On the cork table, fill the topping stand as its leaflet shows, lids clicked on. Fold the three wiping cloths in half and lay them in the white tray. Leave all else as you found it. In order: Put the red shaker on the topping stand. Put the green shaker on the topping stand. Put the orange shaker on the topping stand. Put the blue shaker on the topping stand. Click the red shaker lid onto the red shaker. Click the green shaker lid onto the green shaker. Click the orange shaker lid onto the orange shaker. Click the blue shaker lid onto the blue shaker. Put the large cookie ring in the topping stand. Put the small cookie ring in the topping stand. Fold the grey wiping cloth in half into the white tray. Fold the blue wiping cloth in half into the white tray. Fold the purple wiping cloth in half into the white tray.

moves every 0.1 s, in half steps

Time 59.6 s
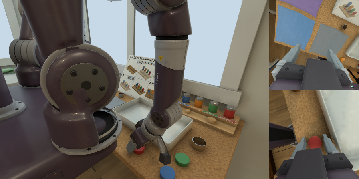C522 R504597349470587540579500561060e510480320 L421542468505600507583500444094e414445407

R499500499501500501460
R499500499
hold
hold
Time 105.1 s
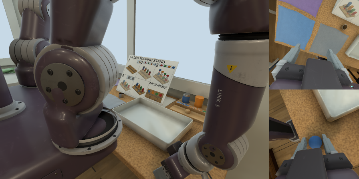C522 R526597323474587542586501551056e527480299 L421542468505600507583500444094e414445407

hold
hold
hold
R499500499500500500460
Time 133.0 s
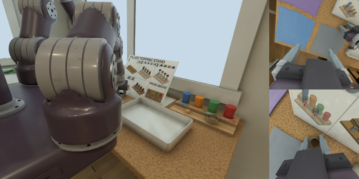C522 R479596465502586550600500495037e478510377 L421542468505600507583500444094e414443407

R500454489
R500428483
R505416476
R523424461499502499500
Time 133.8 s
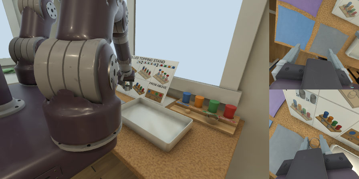C522 R492576449505586550599501489037e483487365 L421542468505600507583500444094e414443407

R572496431499512499500
R572496431499512499500
R573496432499512499500
R573498432500512500500e529484461
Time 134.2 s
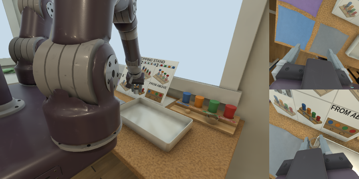C522 R506575436510586550598500481037e489480357 L421542468505600507583500444094e414443407

R573498432500512500500e528490457 Le500504497
R576498429497514500500
R575496431499514499500
R575498431500512500500
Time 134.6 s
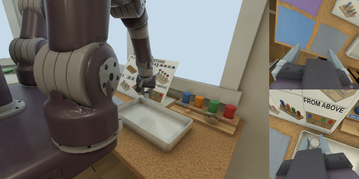C522 R521575422514586548596500472037e494478348 L421542468505600507583500444094e414444407

R575498431500512500500
R575498431499512499500
R573500429499512499500
R575500431499512499500e522496468
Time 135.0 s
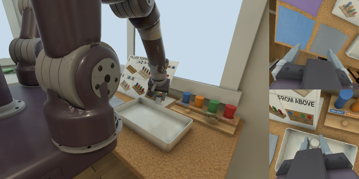C522 R536575408518586547594500465037e498479338 L421542468505600507583500444094e414444407

R576500435499514499500e531488481 Le499496501
R584502458499514499500e541492499
R591506482500512500500e549508514
R595508503500512500500e555518525
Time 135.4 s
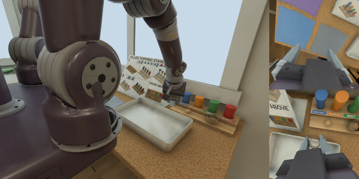C522 R554576402521587545590501457037e506479337 L421542468505600507583500444094e414443407

R594510517499512499500
R591514526500512497500
R584520530501510499500
R563522525
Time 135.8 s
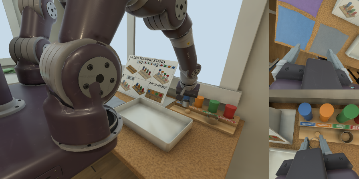C522 R571580407524587543587501451037e518485344 L421542468505600507583500444094e414443407

R541522519501504499500
R520512509
R506504503
hold
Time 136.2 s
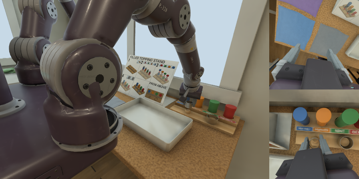C522 R575582409525587543586500450037e521490346 L421542468505600507583500444094e414443407

hold
R501502499
R501508501
R501514501
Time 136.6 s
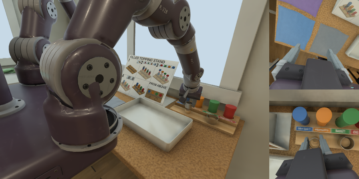C522 R575584410525587543586500450037e522491347 L421542468505600507583500444094e414443407

R501518504501500499500
R501520501
R500520500
R500516497
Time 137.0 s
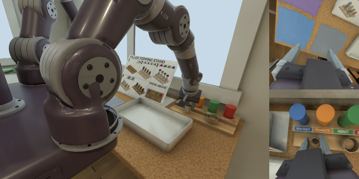C522 R576588410525586543586500450037e522494348 L421542468505600507583500444094e414443407

R500508497
R500504497
hold
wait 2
R497504497
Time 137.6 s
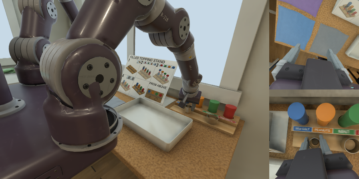C522 R576589410526586544586500450037e523495348 L421542468505600507583500444094e414443407

R497508497499502501500
R496510496
R494512494
R493510496
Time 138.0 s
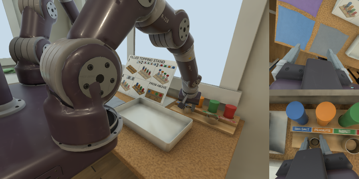C522 R576591411526586543586499449037e523496348 L421542468505600507583500444094e414443407

hold
hold
R494500494499500501511
hold
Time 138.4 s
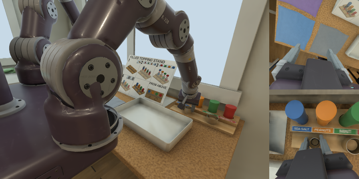C522 R576592410526587543586499449048e523497348 L421542468505600507583500444094e414443407

hold
hold
hold
hold
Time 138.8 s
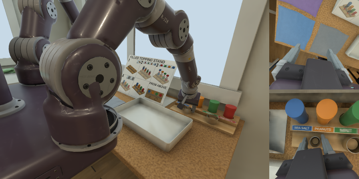C522 R575592410526587543586500449048e523496348 L421542468505600507583500444094e414443407

hold
hold
R496484493
R493466487
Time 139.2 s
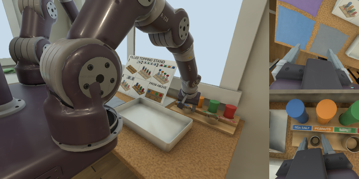C522 R575590410526587543586500449048e522496348 L421542468505600507583500444094e414443407

R489448480
R486438474500502503500
R481440466499510504500
R477448459497518503500
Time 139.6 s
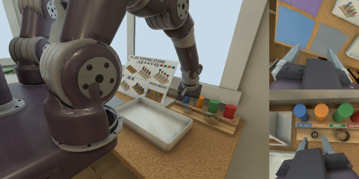C522 R572578404527587541583501445048e519485344 L421542468505600507583500444094e414443407

R473458454494524503500
R474466456496526504500
R479474464496522504500
R483482474497516503500
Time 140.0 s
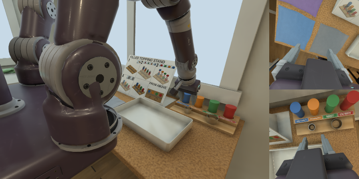C522 R567572396531589534573501432048e514473341 L421542468505600507583500444094e414443407

R492490486
R497496494
hold
hold
hold
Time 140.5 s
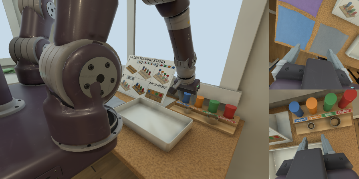C522 R566571395531589533572500430048e514471341 L421542468505600507583500444094e414443407

R500490497 L500490497
R500478497e499482499 L500478497e500482500
R500462497e500466500 L500462497e501464501
R499450499e500454500 L499450499e501454501
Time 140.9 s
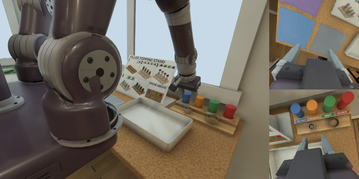C522 R566567395531589533572500430048e513467340 L421538468505600507583500444094e414440407

R497446497e499452499 L499446499e500454497
R499446499e499454499 L499446499e500456497
R500452497e500458500 L500452497e501456499
R500456497e501460501 L500456497e501458501
